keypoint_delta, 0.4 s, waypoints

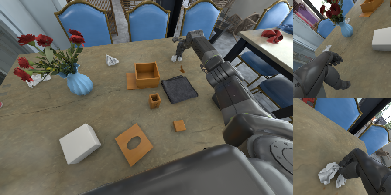R 265 483 677, -1 100 0, 0 0 100, 0, tips 16 39 124, 22 51 126, 3 45 125, -12 47 121, -28 88 110. L -497 347 -7, 0 100 0, -7 0 -100, 69, tips 15 -5 124, 21 -89 125, 4 -88 125, -13 -89 122, -27 -91 109. Base. Camera 498, 4 86 51, 100 -4 0

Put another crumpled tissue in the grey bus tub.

R474373449503501500501501500t504536481i496478489m502491494r500500500l500500500 L451474641517499496482499504t500500500i500500501m500500500r500500500l499501500 B500500500
